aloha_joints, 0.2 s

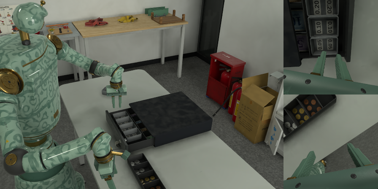R joints 45 48 -28 92 93 -114 49, 539 -382 887, 21 3 -98, 16 -99 0, 80. L joints 48 34 -46 111 108 -137 32, 440 173 869, 0 -7 -100, -96 -27 2, 24. Torso joints 309. Base. Camera 734 -1100 1713, -10 85 -51, 99 12 0
[0.834, 0.587, -0.807, 1.934, 1.885, -2.389, 0.562, 0.22, 0.790, 0.846, -0.497, 1.606, 1.615, -1.989, 0.849, 0.72, 0.309, 0.000, 0.000, 0.000]

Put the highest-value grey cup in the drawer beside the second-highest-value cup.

[0.696, 0.721, -0.679, 2.024, 1.894, -2.348, 0.374, 0.22, 0.788, 0.845, -0.498, 1.605, 1.612, -1.988, 0.848, 0.72, 0.310, 0.000, 0.000, 0.000]
